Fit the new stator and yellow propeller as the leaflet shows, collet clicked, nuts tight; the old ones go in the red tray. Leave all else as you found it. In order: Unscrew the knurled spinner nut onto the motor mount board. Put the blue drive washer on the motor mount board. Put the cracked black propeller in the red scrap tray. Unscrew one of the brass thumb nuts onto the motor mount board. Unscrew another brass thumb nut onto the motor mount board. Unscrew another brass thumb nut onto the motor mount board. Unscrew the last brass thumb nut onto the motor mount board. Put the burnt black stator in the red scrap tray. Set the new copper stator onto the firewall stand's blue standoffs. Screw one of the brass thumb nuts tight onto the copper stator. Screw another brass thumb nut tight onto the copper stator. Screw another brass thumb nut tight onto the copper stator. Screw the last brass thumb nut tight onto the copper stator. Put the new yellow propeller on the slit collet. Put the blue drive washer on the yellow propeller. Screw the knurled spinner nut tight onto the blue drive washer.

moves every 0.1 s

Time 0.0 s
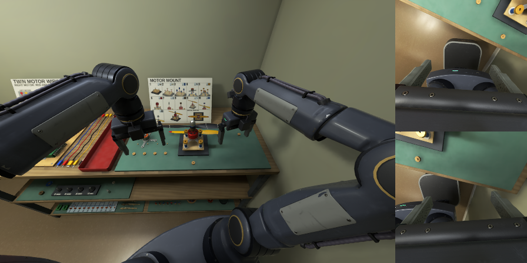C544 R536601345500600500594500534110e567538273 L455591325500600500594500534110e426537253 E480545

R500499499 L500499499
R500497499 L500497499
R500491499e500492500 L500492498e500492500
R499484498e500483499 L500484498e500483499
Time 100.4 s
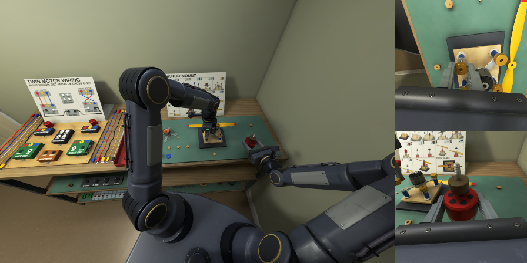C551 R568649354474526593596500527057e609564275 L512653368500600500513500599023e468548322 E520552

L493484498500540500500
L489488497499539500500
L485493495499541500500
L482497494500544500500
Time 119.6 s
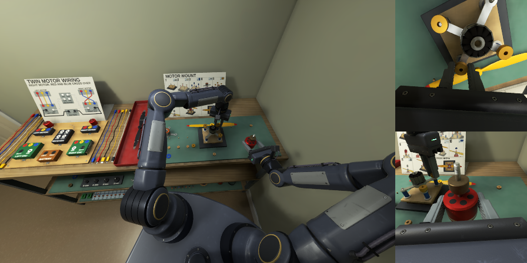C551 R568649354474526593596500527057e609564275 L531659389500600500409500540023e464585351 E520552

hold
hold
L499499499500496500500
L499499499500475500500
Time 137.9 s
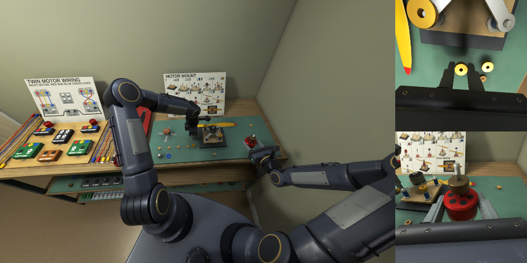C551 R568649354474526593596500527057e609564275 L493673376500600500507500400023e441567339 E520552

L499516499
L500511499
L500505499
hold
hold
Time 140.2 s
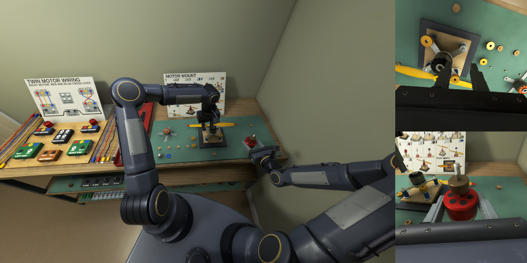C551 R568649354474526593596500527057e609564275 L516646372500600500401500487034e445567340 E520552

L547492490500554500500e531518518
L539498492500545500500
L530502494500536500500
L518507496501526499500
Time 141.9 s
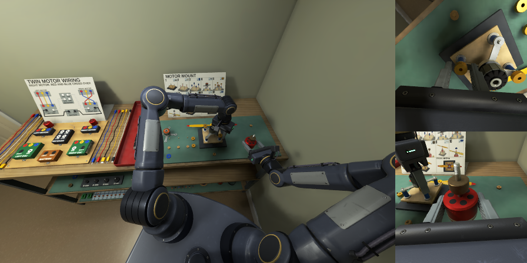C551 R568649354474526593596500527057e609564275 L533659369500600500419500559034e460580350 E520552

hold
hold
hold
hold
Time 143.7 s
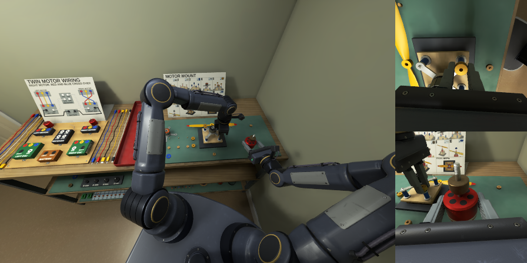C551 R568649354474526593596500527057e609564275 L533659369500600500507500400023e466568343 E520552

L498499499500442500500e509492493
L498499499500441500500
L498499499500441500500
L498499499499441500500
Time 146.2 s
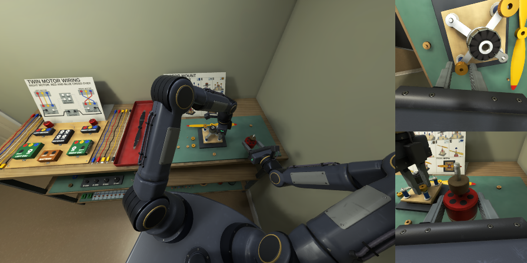C551 R568649354474526593596500527057e609564275 L533659369500600500533500595031e482556328 E520552

L499499500500559500500e485508514
L499500499500560500500
L499500499500559500500
L499499499500558500500
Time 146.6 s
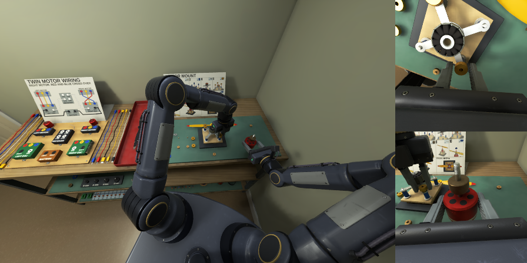C551 R568649354474526593596500527057e609564275 L533659369500600500594500534031e476559333 E520552

L499499499500559500500
L499500499500559500500e488511512
L499500499500559500500
L499499499500558500500
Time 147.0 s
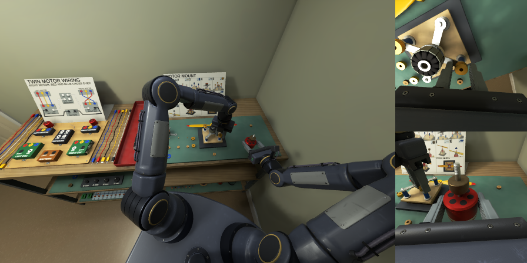C551 R568649354474526593596500527057e609564275 L533659369500600500585500447031e471563338 E520552

L499499499500559500500
L499499499500558500500e490513511
L499500499500559500500
L499500499500558500500
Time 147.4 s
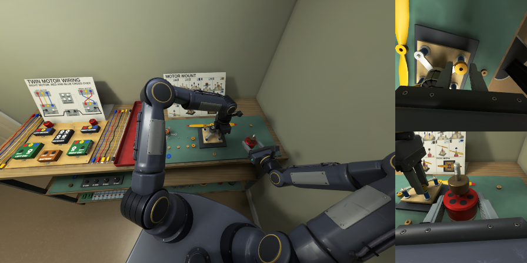C551 R568649354474526593596500527057e609564275 L533659369500600500511500401031e466568342 E520552

L500499499500558500500
L500499499500557500500
L499500500500558500500e492514509
L499500499500559500500
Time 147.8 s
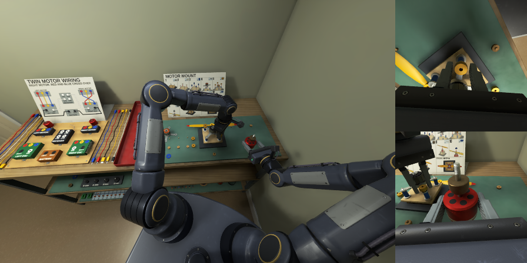C551 R568649354474526593596500527057e609564275 L533659369500600500430499429031e463573346 E520552

L499499499500559500500
L499499499501559499500
L500500499500559499500e493515508
L499500499500559500500
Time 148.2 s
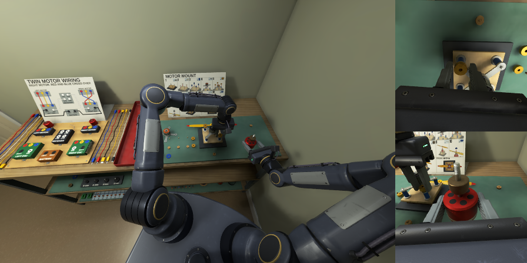C551 R568649354474526593596500527057e609564275 L533659369500600500401500511031e460578349 E520552

L499499500500554500469
L500499499500533500500
L499499499501510500500
L499499499500502500500
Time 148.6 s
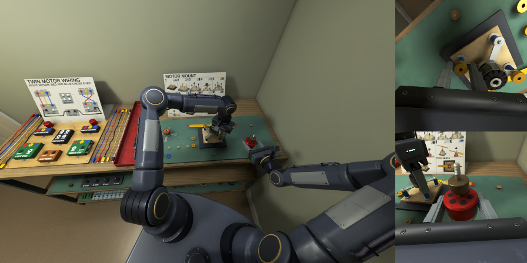C551 R568649354474526593596500527057e609564275 L533659369500600500419500559031e459581350 E520552

hold
hold
L499499500500495500500
L499499500500475500500e502498499
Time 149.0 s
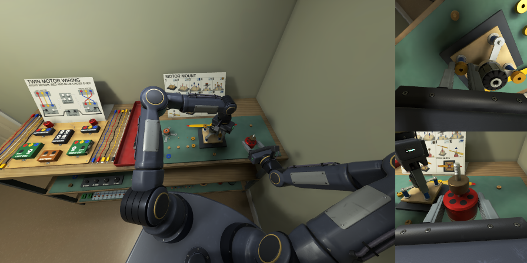C551 R568649354474526593596500527057e609564275 L533659369500600500418500557023e459580350 E520552

L499499500500453500500
L499499500500442500500
L499499500501441500500e505490495
L499499500501440500500
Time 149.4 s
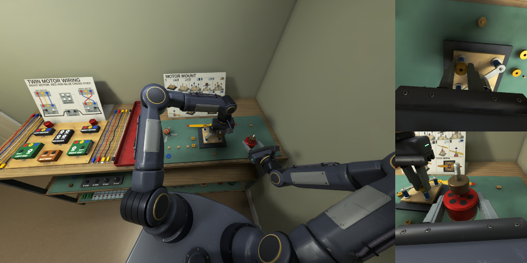C551 R568649354474526593596500527057e609564275 L533659369500600500400500494023e461576348 E520552

L499499500500440500500
L499499500500441500500
L498499500500441500500
L498499499500440500500e507490493
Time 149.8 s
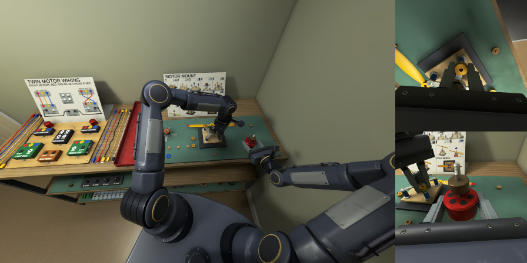C551 R568649354474526593596500527057e609564275 L533659369500600500443500417023e464571345 E520552

L498499499500441500500
L498499499500440501500
L498499499500440501500
L498499499500441500500e509491492
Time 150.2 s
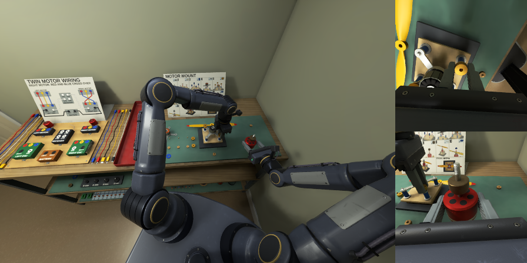C551 R568649354474526593596500527057e609564275 L533659369500600500540500409023e468566341 E520552

L498499499500442500500
L498499499500441500500
L498499499500441500500
L499499499500440500500e511493492
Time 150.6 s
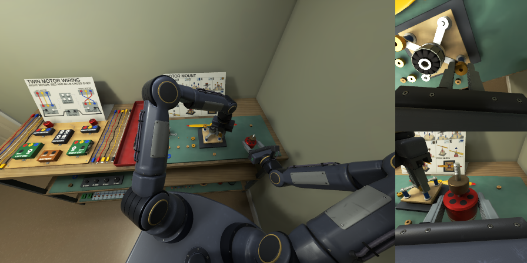C551 R568649354474526593596500527057e609564275 L533659369500600500596500473023e472561336 E520552

L499499498500441500500
L499499498500442500500
L499499498500441500500
L499499498500441500500
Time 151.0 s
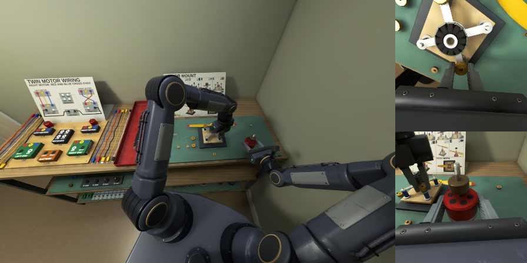C551 R568649354474526593596500527057e609564275 L533659369500600500580500560023e478558332 E520552

L499499499500442500500
L499499499500441500500e513496491
L499499499500445500500
L499499499500466500500
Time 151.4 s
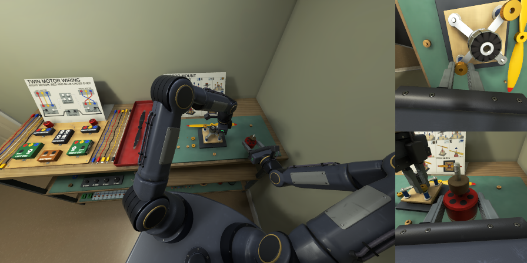C551 R568649354474526593596500527057e609564275 L533659369500600500506500600023e483555327 E520552

hold
hold
hold
L499499499500500500510
L499499499500500500509
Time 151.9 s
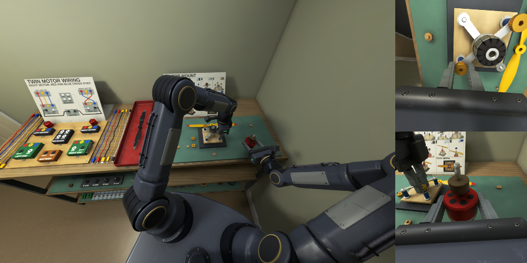C551 R568649354474526593596500527057e609564275 L533659369500600500496500600023e484555326 E520552

hold
hold
L500500499500513500500
L499500499500537500500
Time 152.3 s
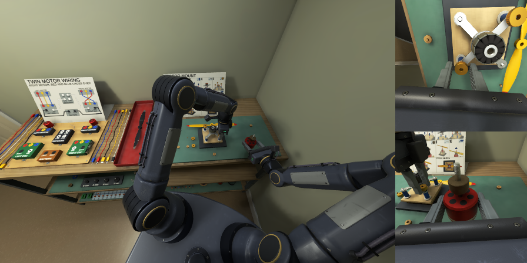C551 R568649354474526593596500527057e609564275 L533659369500600500513500599032e484555327 E520552

L499499500500553500500
L499499500500557500500
L499499499500559500500e485509514
L499500499500559500500
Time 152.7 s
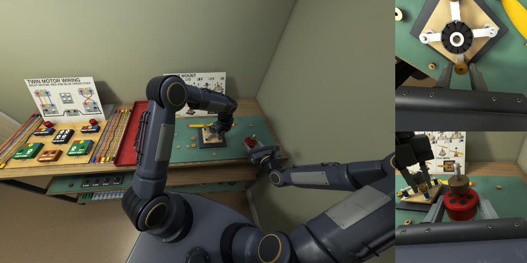C551 R568649354474526593596500527057e609564275 L533659369500600500578500562032e478558332 E520552

L499500499500558500500
L499499499500558500500
L499499499500559500500
L499500499500558500500
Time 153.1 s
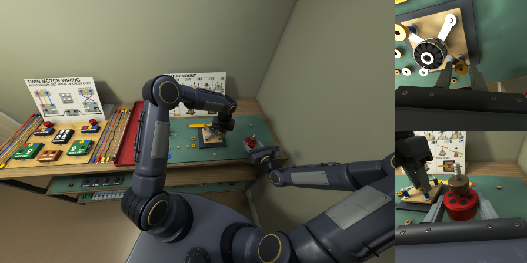C551 R568649354474526593596500527057e609564275 L533659369500600500594500467032e473561336 E520552

L499500499500557500500e489512512
L499499499500559500500
L499499500500559500500
L499499499500559501500
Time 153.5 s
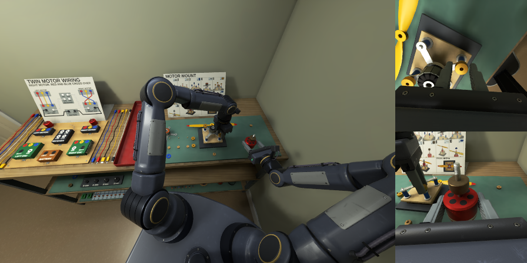C551 R568649354474526593596500527057e609564275 L533659369500600500534500406032e468566341 E520552

L500500499500558500500
L500500499500559500500e491515511
L499499499500559500500
L499499499500559500500
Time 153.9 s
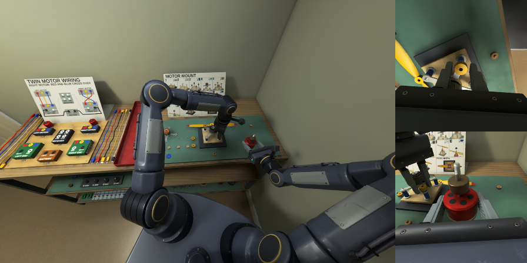C551 R568649354474526593596500527057e609564275 L533659369500600500448500415032e464571345 E520552

L499499499500560500500
L499500499500560500500
L499500499500558500500e493514508
L500499499500558499500
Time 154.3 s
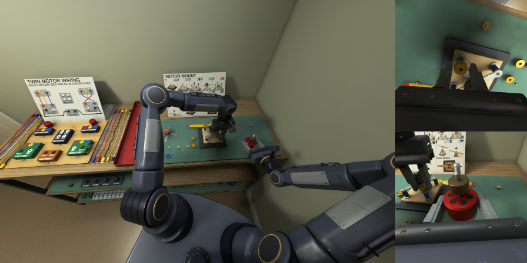C551 R568649354474526593596500527057e609564275 L533659369500600500403500477032e461576348 E520552

L499500499500558500500
L499499499501558500500e496513506
L500499499500546500469
L499500499500521500500
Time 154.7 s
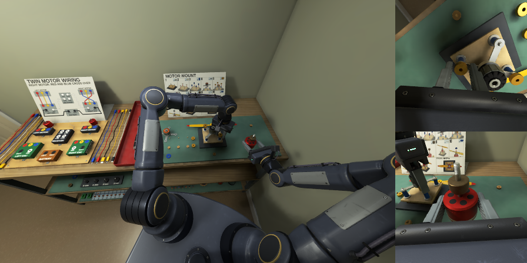C551 R568648354474526593596500527057e609563275 L533659369500600500416500555032e459581350 E520552

hold
hold
L499499500
hold
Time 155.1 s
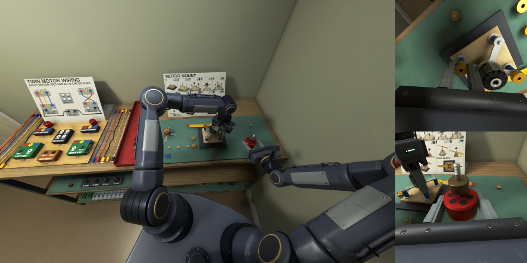C551 R568648354474526593596500527057e609563275 L533659369500600500419500559023e459581350 E520552

L499499500500487500500
L499499500500463500500
L499499500500446500500e505491496
L499499500500442500500
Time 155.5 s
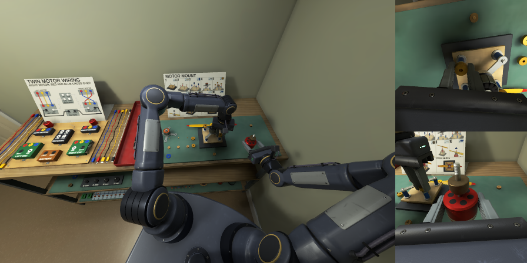C551 R568649354474526593596500527057e609564275 L533659369500600500400500504023e460578349 E520552

L499499500500440500500
L499499500500441500500
L499499500500440500500e506490494
L498499500500440500500
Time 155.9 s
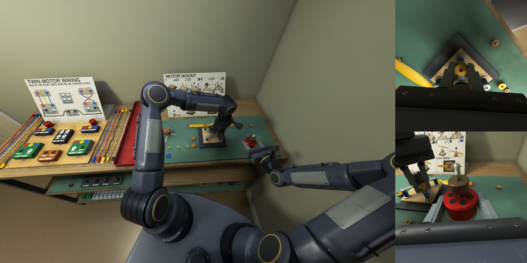C551 R568649354474526593596500527057e609564275 L533659369500600500434500424023e463573346 E520552

L498499500500441500500
L498499500500441501500
L498499499500441501500e508491493
L498499499500441500500
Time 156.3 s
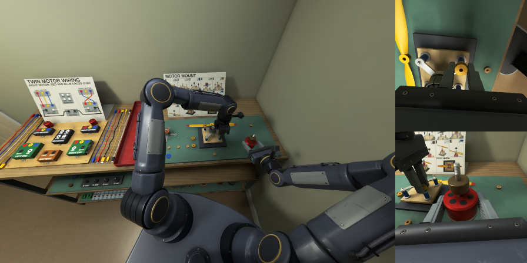C551 R568649354474526593596500527057e609564275 L533659369500600500518500402023e466568342 E520552

L498499499500441500500
L498499499500440500500
L498499499500440500500
L498499498500441500500e510492492
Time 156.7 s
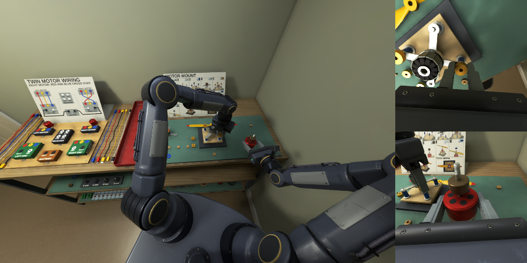C551 R568649354474526593596500527057e609563275 L533659370500600500588500452023e470563338 E520552

L498499498500441500500
L498499498499441500500
L499499498499441500500
L499499498500441500500
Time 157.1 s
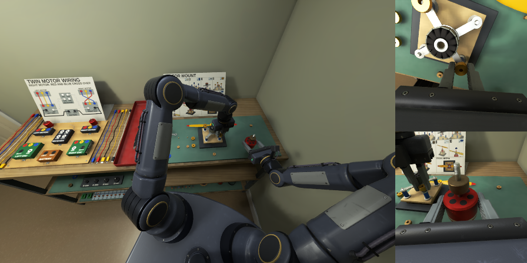C551 R568649354474526593596500527057e609564275 L533659369500600500592500540023e475559334 E520552

L499499498500441500500e512494491
L499499498500442500500
L499499498500442500500
L499499499500441500500
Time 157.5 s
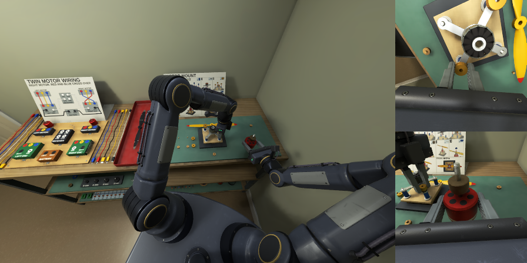C551 R568649354474526593596500527057e609564275 L533659369500600500527500596023e481556329 E520552

L500499499500454500500
L500499499500478500500
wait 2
L500499499500500500510
L500499499500500500509
